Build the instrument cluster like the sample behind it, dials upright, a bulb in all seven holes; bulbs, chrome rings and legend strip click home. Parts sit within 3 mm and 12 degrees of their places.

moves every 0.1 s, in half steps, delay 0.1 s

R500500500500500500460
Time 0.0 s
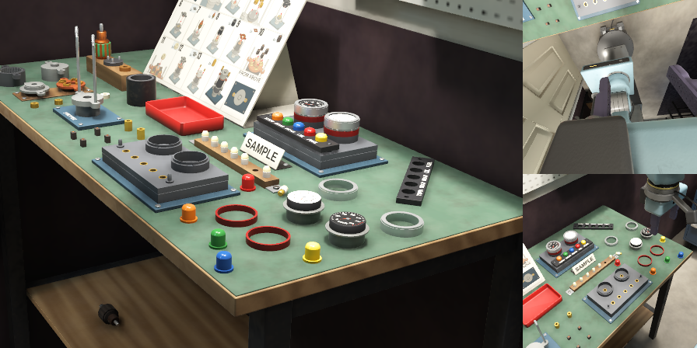C521 R441540549499600501554501416072e372481508

R506504502500500500460
R515512507500500500460
R533528516500500500460
R552542527500500500468
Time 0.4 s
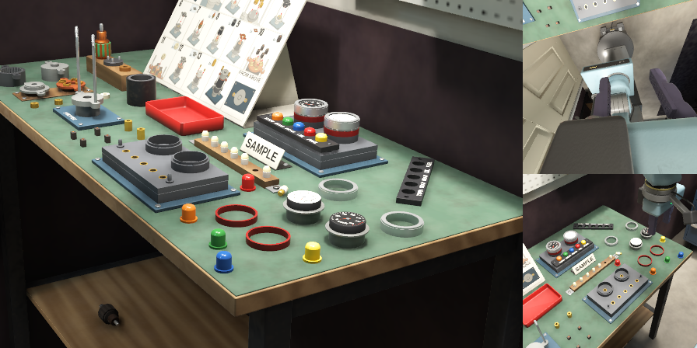C521 R444541550499600501554501416044e373481509

R567554533
R571562535
R570566537
R572568537
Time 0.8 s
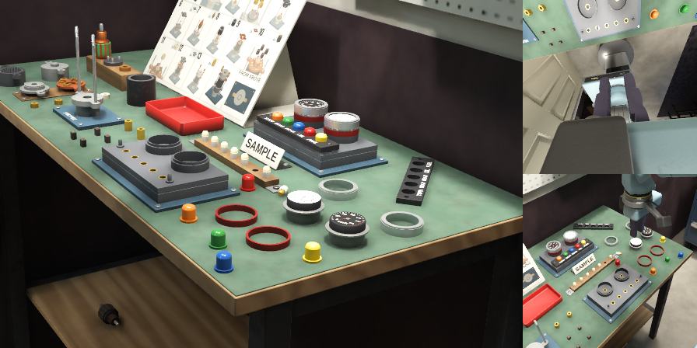C521 R456552556499600501554501416019e387482518

R572570537501502498500
R567570533
R567574533
R567576533
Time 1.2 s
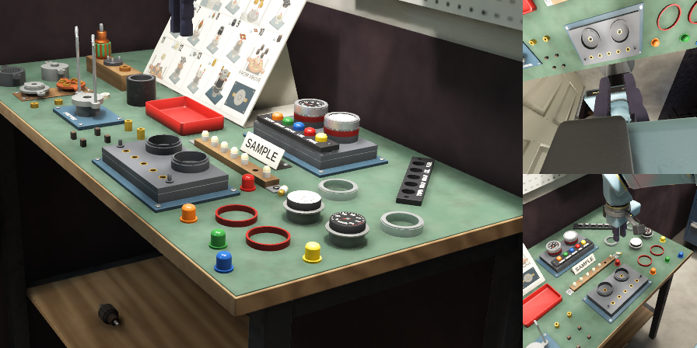C521 R473568564499600501554501416019e403487528

R561578532
R558580530
R554586527
R549588524
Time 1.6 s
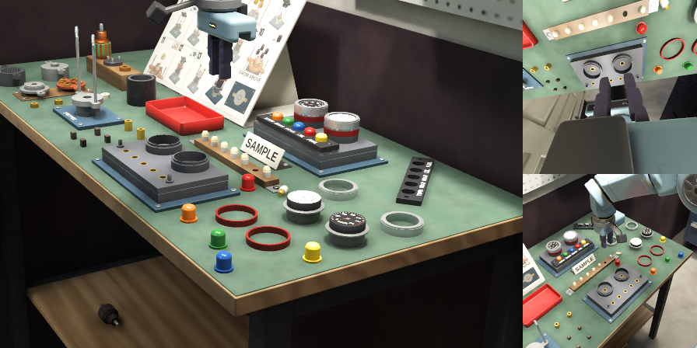C521 R486586571499600500554501416019e420497537

R540588521
R529586515
R518572510
R509548505498502499500
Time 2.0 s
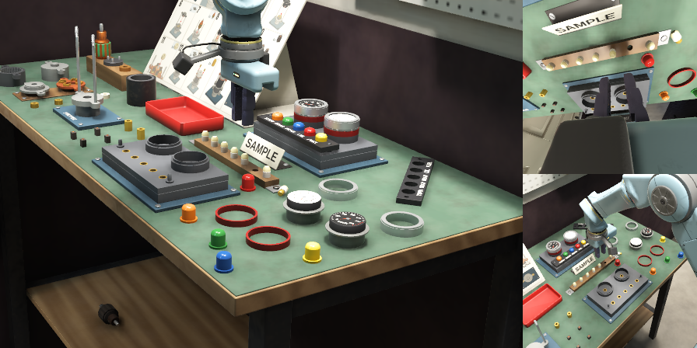C521 R494605575499600500554501416019e432508544

R502526501
R500508500501500498500
hold
hold
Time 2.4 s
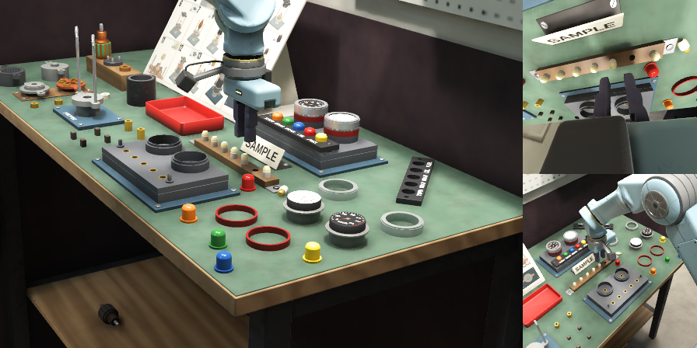C521 R495609575500600500553500415019e435511546

hold
R500502500
R501518504
R502536507
R500544506
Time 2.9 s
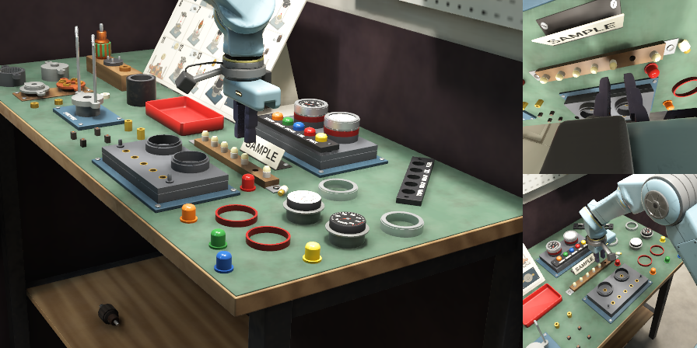C521 R495611575500600500553500415019e436512546

R499542502
R500530500
R503514499500500500481
hold
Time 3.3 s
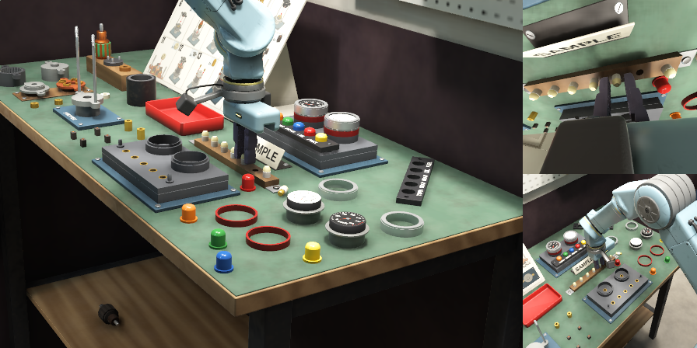C521 R495619576500600500553500415019e439516548

R501500498
hold
hold
R499484502
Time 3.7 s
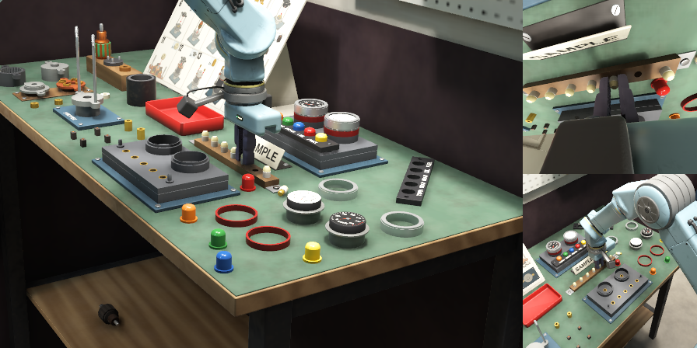C521 R495620575500600500553500415011e439516548

R496468499
R485458489
R472456477
R454456460
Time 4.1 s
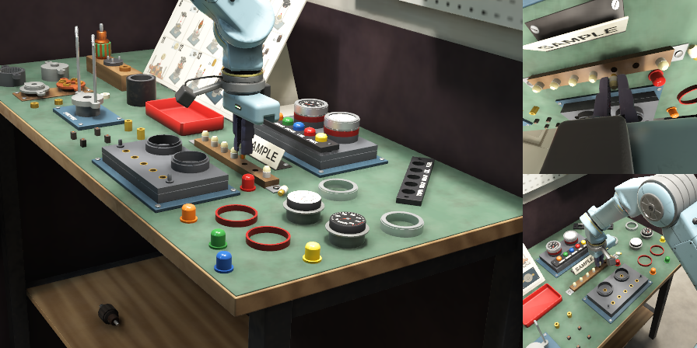C521 R494614575500600500553500415011e437513546

R440458450
R432468443
R434484444
R450508457
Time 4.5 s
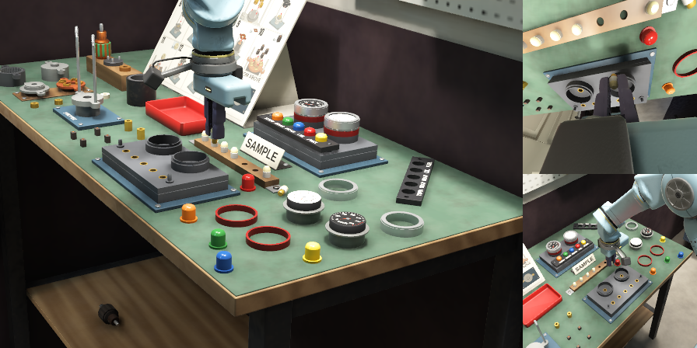C521 R484606566501600500553500415011e426501539

R472528477
R487532490
R495524496
R500512500
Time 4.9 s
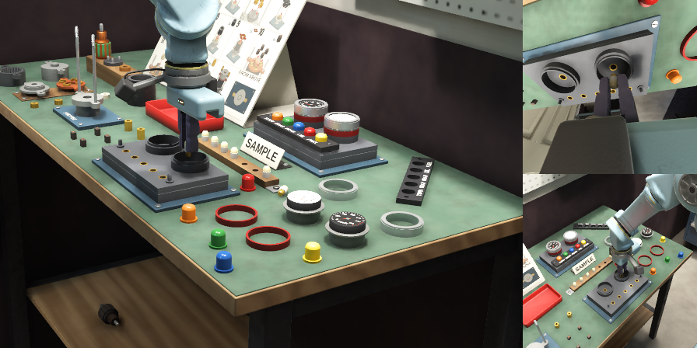C521 R474609559500600500553500415011e424499536

hold
hold
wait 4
R504502501
R506504502
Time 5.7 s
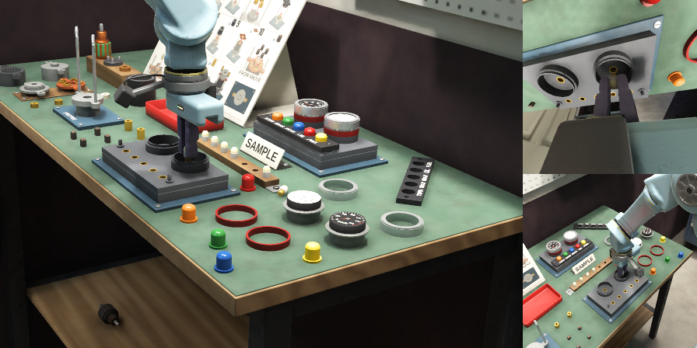C521 R474611558500600500553500415011e424499537

R506508502
R502512501
R500514500
R500516500
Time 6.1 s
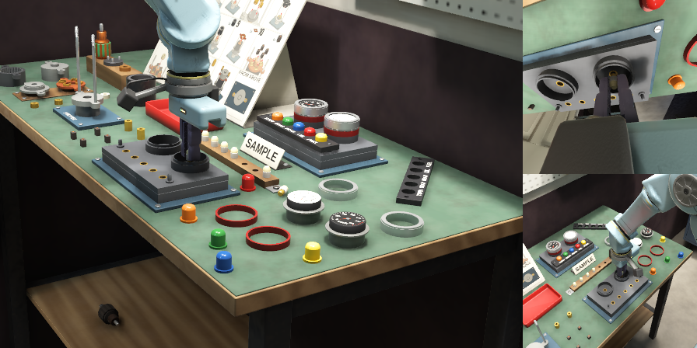C521 R475613559500600500553500415011e426501537

R500518500
R498520499
R498524499
R498530499
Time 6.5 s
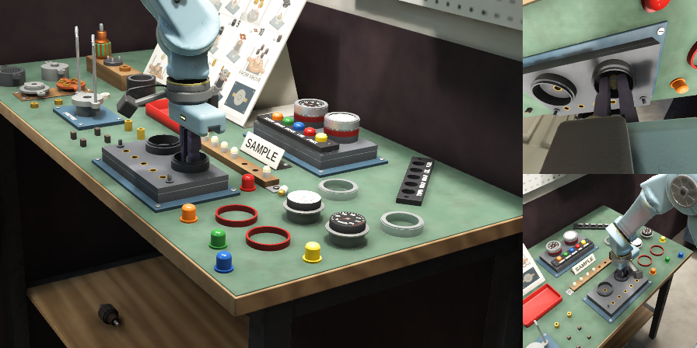C521 R475615559501600500553500415011e427501538

hold
hold
R498520499
R498512499
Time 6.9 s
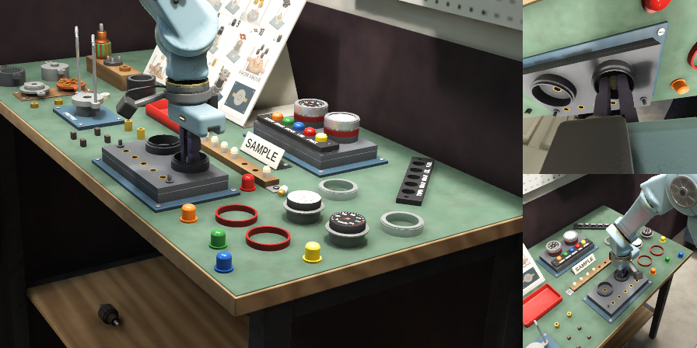C521 R475615559501600500553499415011e427502538

R500506500
R500500500
R500498500
hold
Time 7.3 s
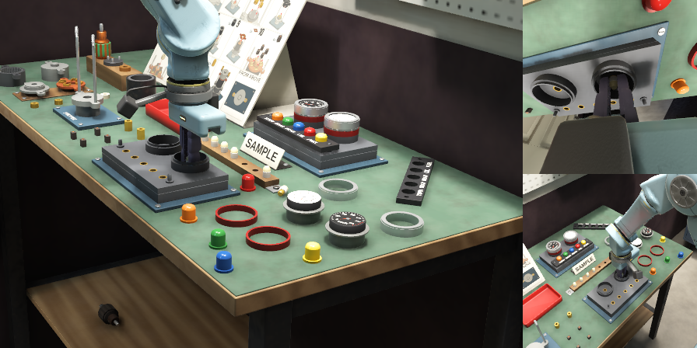C521 R475615559500600500553500415011e427502538

hold
R500498500500500500510
R500498500500500500505
hold
hold
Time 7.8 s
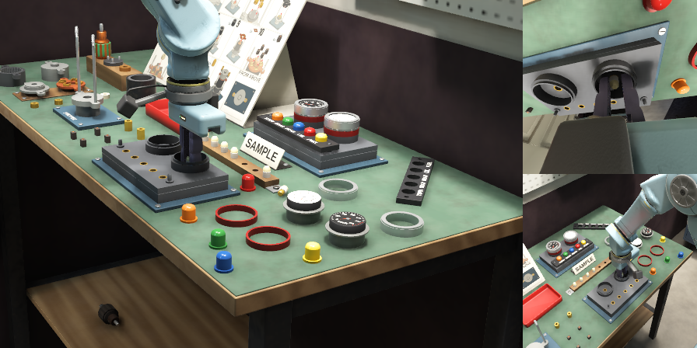C521 R475615559500600500553500415016e427502538

R500498500
R500494500
R499484502
R499472502
R501468511500506500504
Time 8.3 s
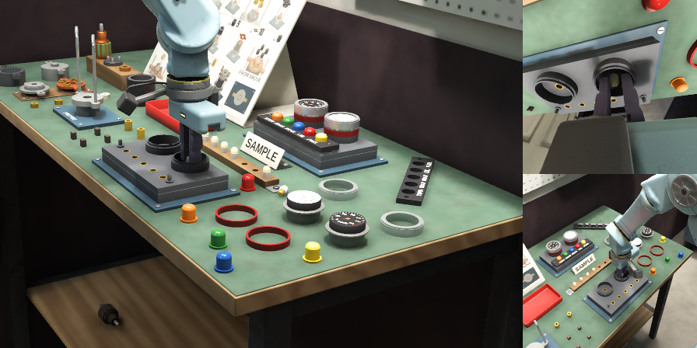C521 R475613559500600500553500415016e426501538

R506472527500516500500
R510482547499526502500
R516488564499534502500
R517496574500536500500
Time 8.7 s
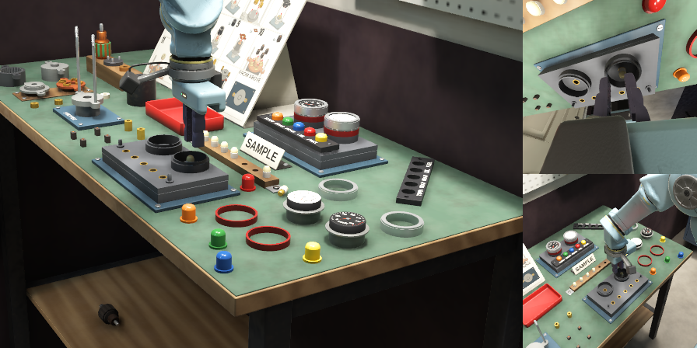C521 R476607564500600500543500410020e423500540

R518500577500538500500
R517504574500538500500
R519508575500538500500
R517514572500538500500
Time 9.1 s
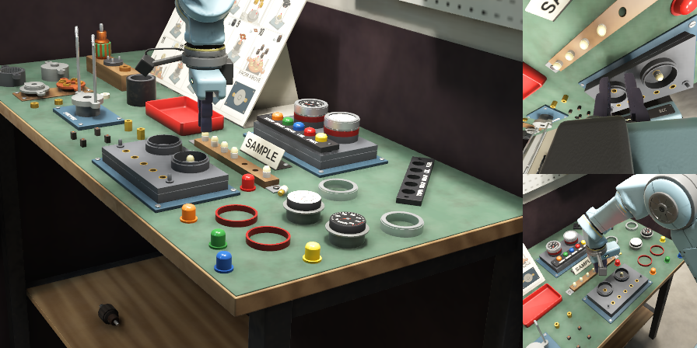C521 R480607580499600500517500401020e424505551

R517520568502536501500
R511522552502528501500
R507522531500520500500
R502516513501512498500
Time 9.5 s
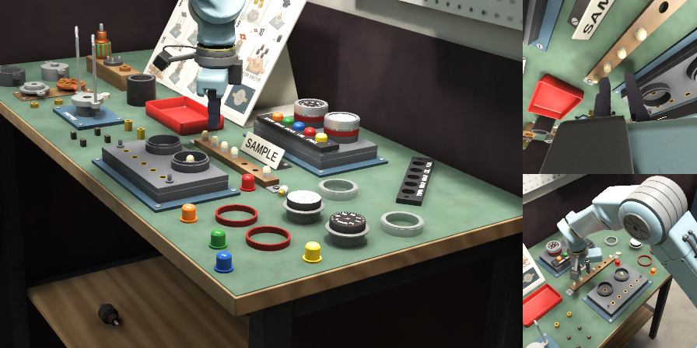C521 R483611594499600500491500400020e426513561

hold
R500500500500500500500
hold
hold
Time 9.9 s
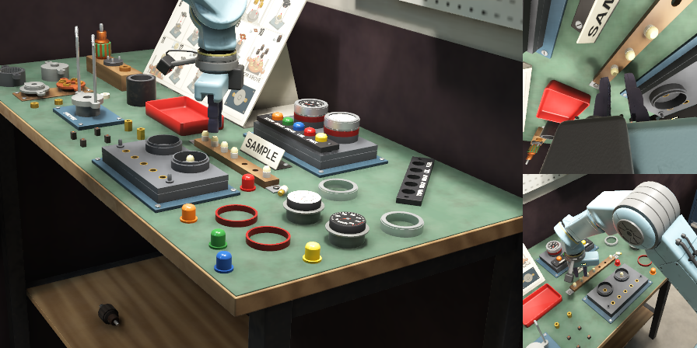C521 R484613596499600500486500401020e426515563

hold
R500508500
R499516502
R499528502
R500534500
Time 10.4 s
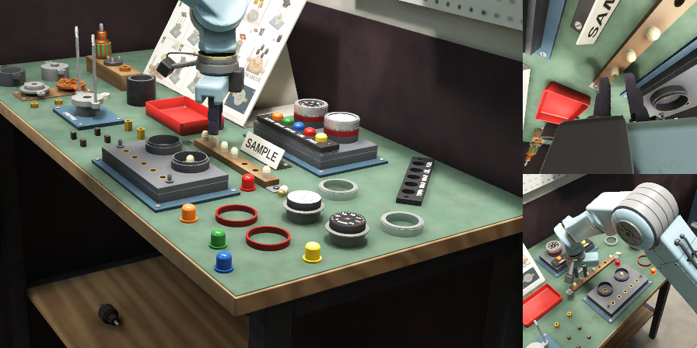C521 R484614596499600500486500401020e427516563

R501528498
R501512498500500500481
R499502497
hold
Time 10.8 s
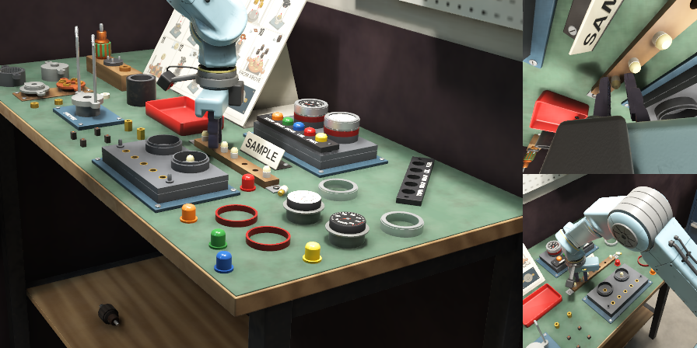C521 R484620596499600500486500401017e429518565

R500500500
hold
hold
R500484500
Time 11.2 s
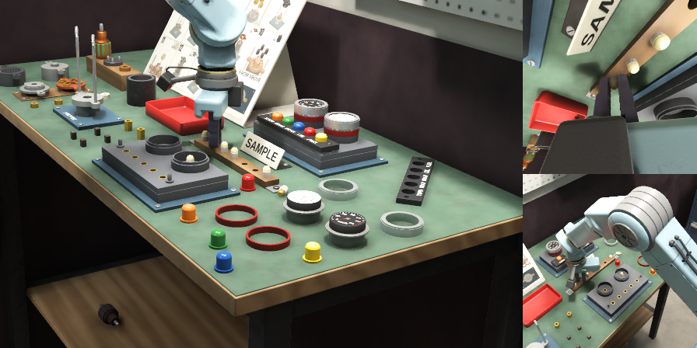C521 R484620596499600500486500401011e429518564

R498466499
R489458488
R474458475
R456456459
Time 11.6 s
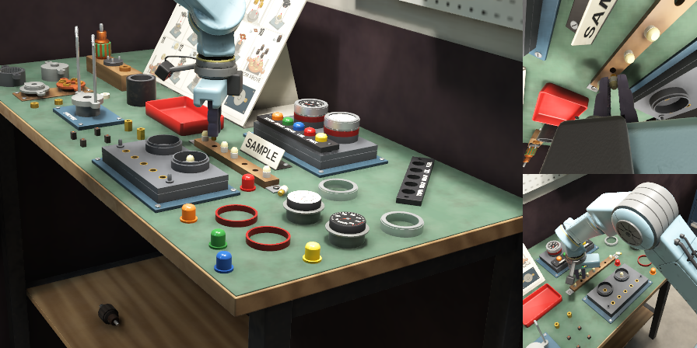C521 R483615595499600500486500401011e426514563

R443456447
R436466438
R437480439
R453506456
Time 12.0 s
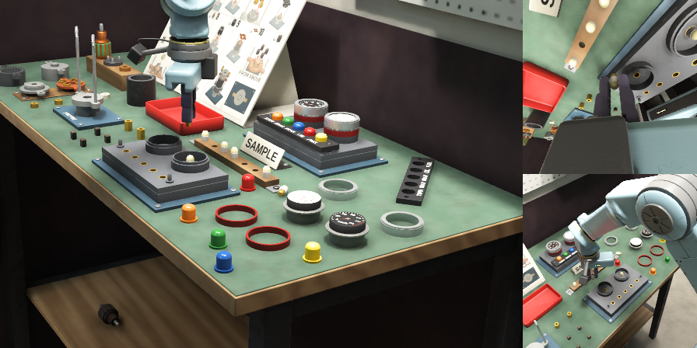C521 R473606586500600501486501401012e417502554

R472528475
R489532488
R497524495
R500512500
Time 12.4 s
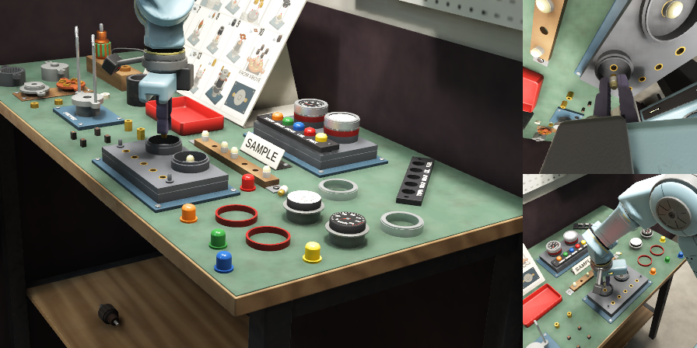C521 R464608578499600500486500401011e414500551

hold
hold
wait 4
R500502500
R499506502
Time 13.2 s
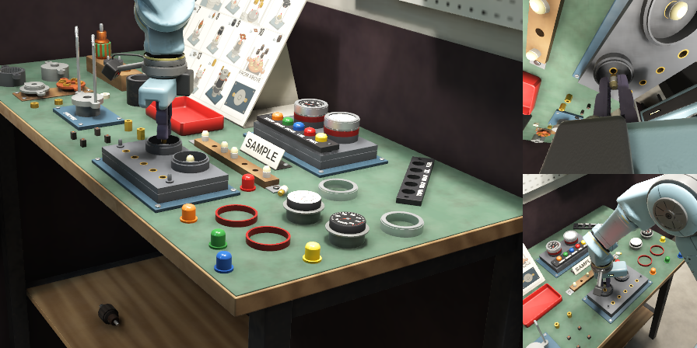C521 R464611577499600500486500401011e415500552

R499512502
R500516500
R500518500
R500518500
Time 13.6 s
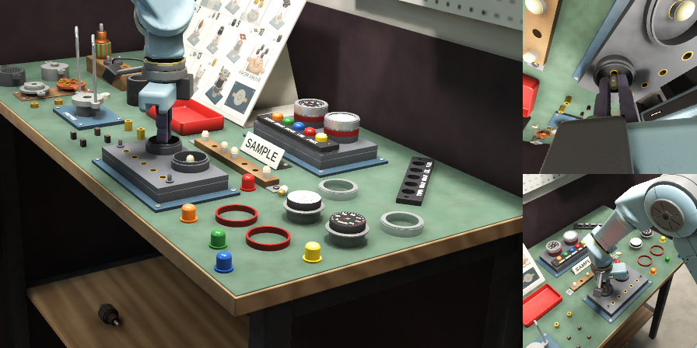C521 R464613577499600500486500401011e416501553

R500518500
R500518500
R498522499
R498528499
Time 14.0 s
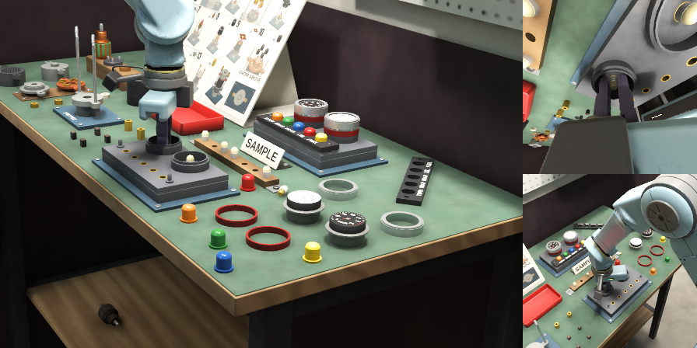C521 R464615577499600500486500401011e418503554

hold
hold
R497520501
R499512502
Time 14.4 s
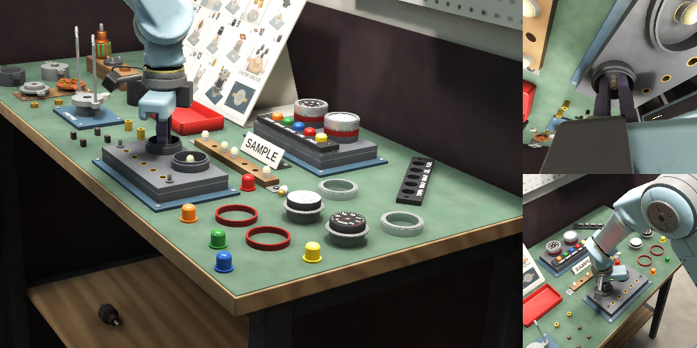C521 R464615577500600500486500401011e417503554

R499504502
R499500502
R499498502
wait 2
R499498502502500501510
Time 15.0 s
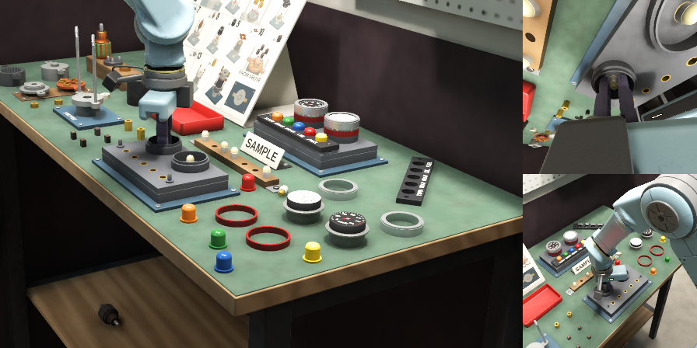C521 R464615577499600500486500401011e417503553

R499498502502500501505
hold
hold
R500498500
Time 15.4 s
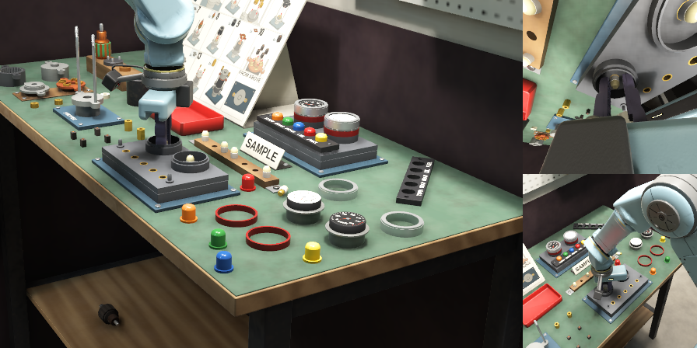C521 R464615578499600501486501401016e417502553

R502494501
R501484503
R502472501
R508466494499510504507
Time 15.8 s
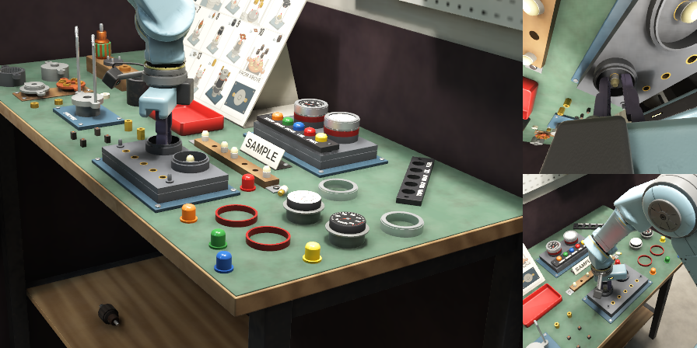C521 R464613578499600501486501401016e417502553

R521472486501526511500
R539480475503542516500
R555490465507556519500
R564496461510562522500
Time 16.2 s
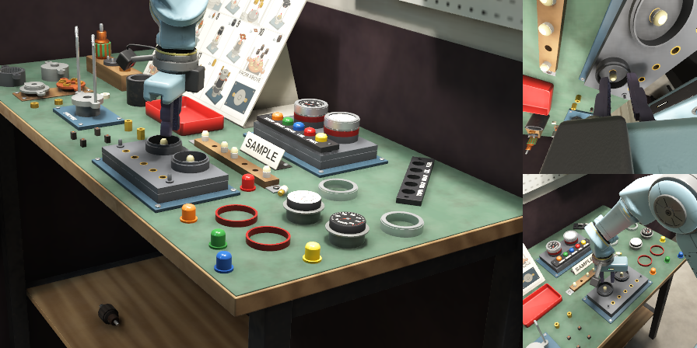C521 R469607575493600503468500405023e418501550

R569500461514564521500
R566504462515562519500
R566506462517562518500
R568508463521562515500
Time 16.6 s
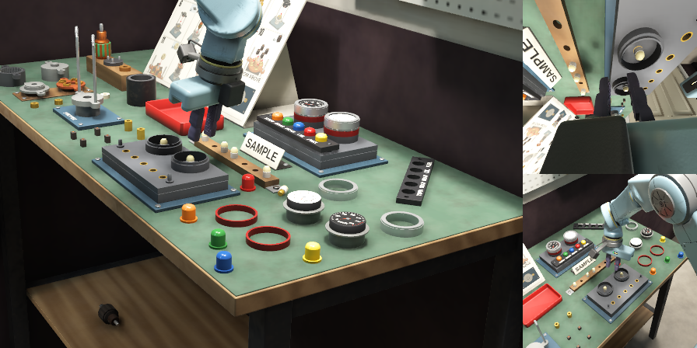C521 R483607567482597518429500430023e430507545

R570510463522564511500
R572514464522564509500
R571516466523562507500
R570520465524562505500
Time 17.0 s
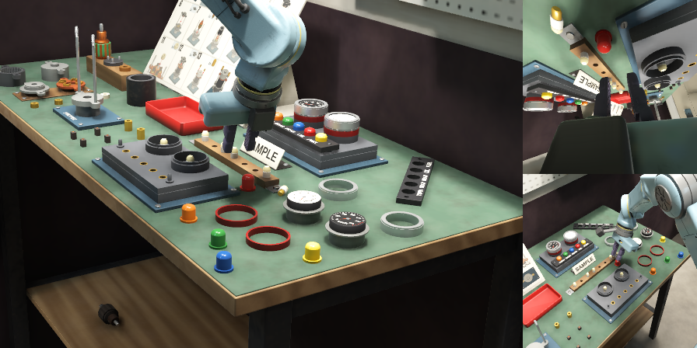C521 R498609559487590541405499470023e441513537

R565524468523560501500
R549526476517548499500
R528524486511532497500
R513516493507518498500
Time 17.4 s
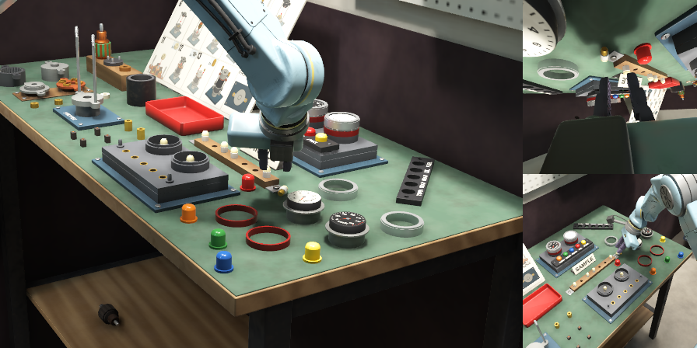C521 R512614552506583556401498512023e448518530

R503508497
hold
hold
R499500502
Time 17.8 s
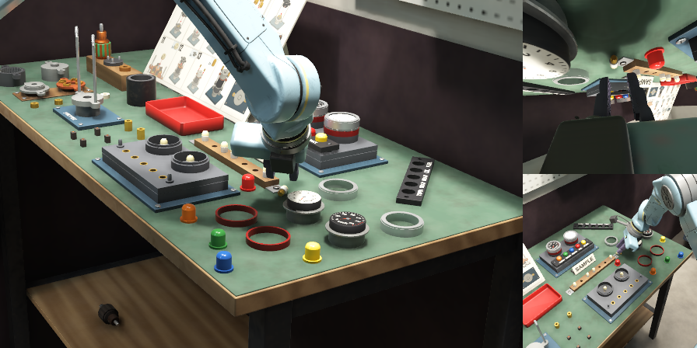C521 R513616551511581558402499520023e449519529

hold
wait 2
R501504504500490500500
R502512507500482500500
R503524505500486500500
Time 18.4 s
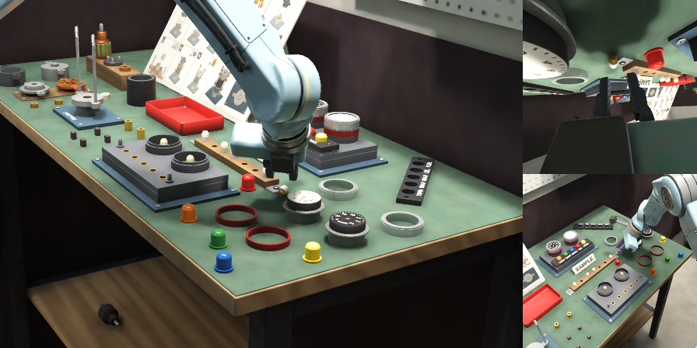C521 R513616551509581558402499517023e450519529

R501532503
R500526500
R498512499500500500485
hold
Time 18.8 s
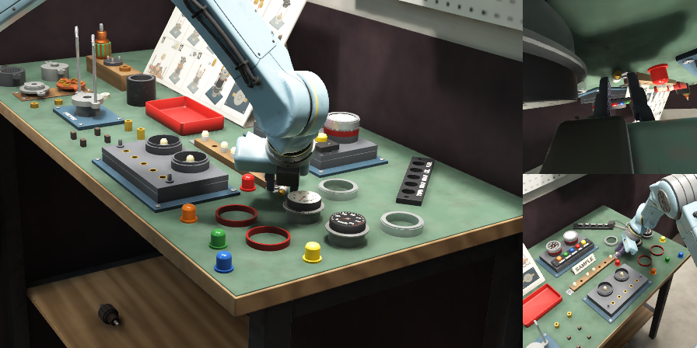C521 R514621552505581559401499511023e453523529

R496506499
hold
hold
hold
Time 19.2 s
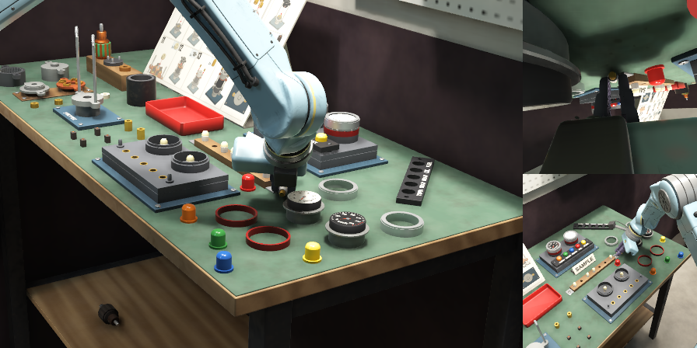C521 R513621552505581559401498511011e453523529

R504506501499500497496
hold
R502506501
hold
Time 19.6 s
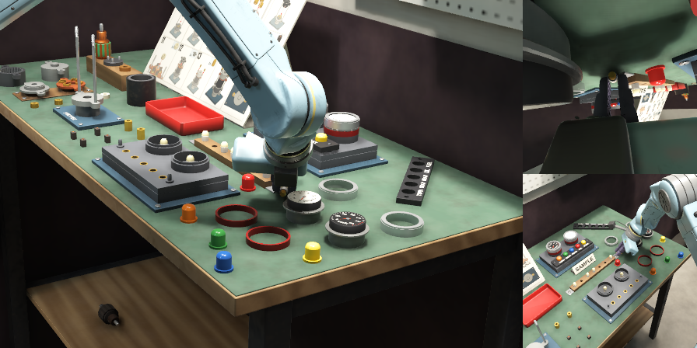C521 R513621552506581559401499511011e453523529

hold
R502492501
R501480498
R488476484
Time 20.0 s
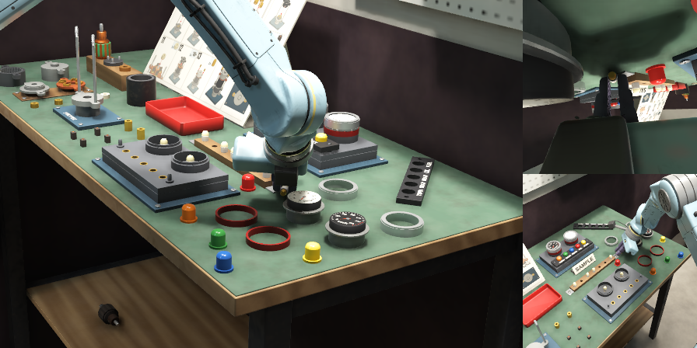C521 R513620552506581559401499511011e453523529

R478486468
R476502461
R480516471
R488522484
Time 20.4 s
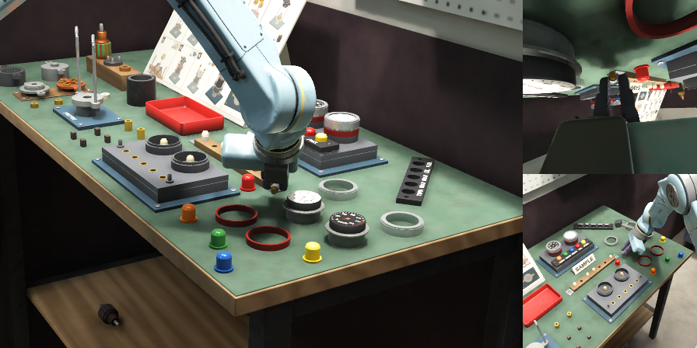C521 R509619546506581559401500511012e450519526

R495520494499500502513
R500512500
hold
hold
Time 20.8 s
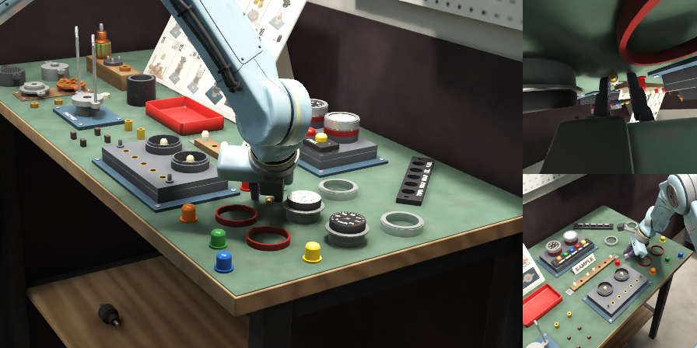C521 R508622545505581559401499511026e452520524

hold
R504500499
R509500499
hold
hold
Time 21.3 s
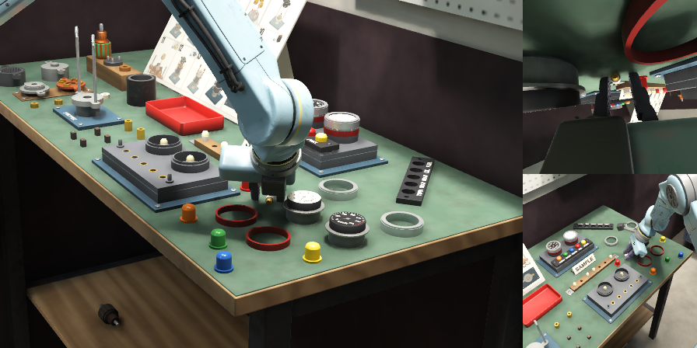C521 R509622544505581558401499511025e452521524

hold
R500490500
R500480500498500499494
R500480500483500501500
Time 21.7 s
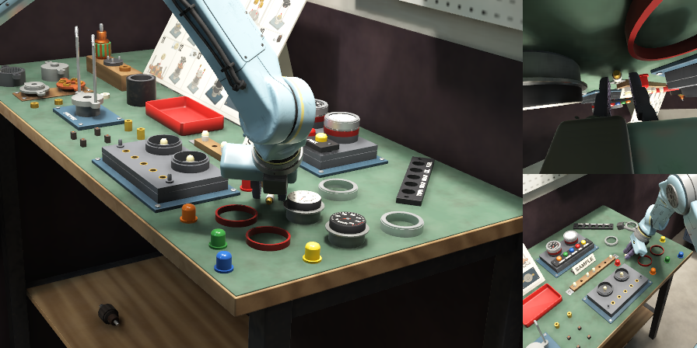C521 R509620544506581558401499511025e452520524

R500488500465500504500
R500494500448500505500
R499494497437500506500
R500492500433498506500
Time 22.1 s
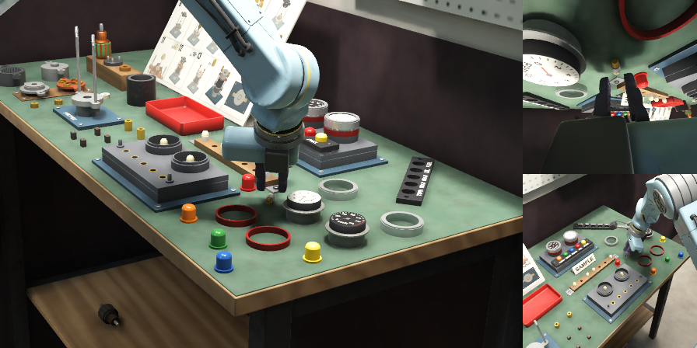C521 R509618544503592539401499511019e447518535

R499490502433500506500
R499492502437500506500
R499494502442500505500
R499498502457500503500
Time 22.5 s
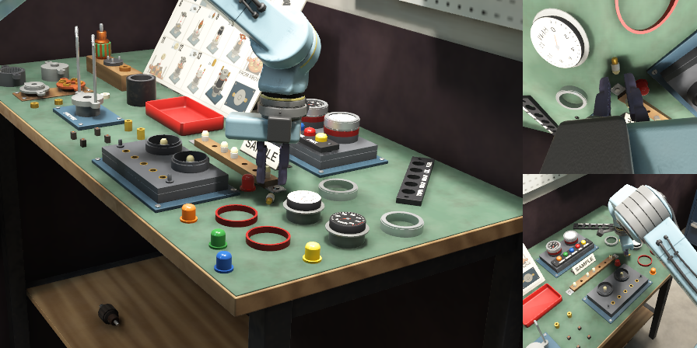C521 R509616544498600493401499511019e440524558

R500502500472500502500
hold
R500502500496500501500
hold
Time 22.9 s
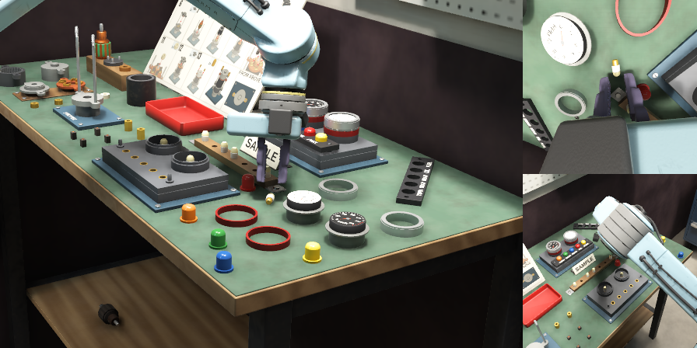C521 R509616544496595470401499511019e438532568

R500500500
hold
hold
R499506496500506500500
R498514493500512500500
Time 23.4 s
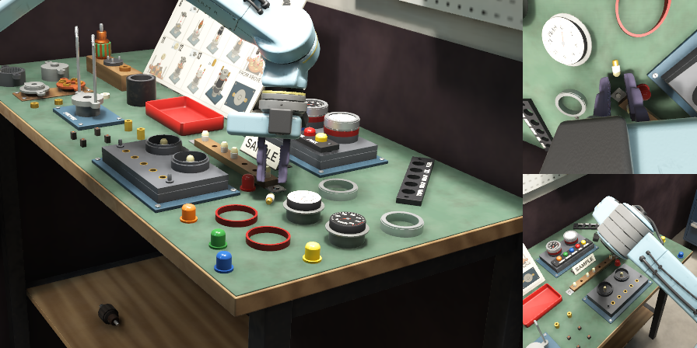C521 R509616544496595470401499511019e438532568

R497526495500510500500
R498532499
R498524499
R498514499500500500481
